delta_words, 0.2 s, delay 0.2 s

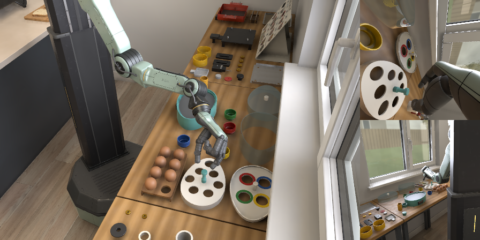R 76 837 804, -36 66 -66, 87 -2 -49, 22, tips 20 28 149, 20 85 150, 8 52 89, -13 49 80. Base. Camera 957, -1 63 78, 100 1 0

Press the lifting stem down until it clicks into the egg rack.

R right 5 up 20 away 2 tipaway 12 cw 26 tipright 10 close 1t500500500i500500500m500500500r500500499
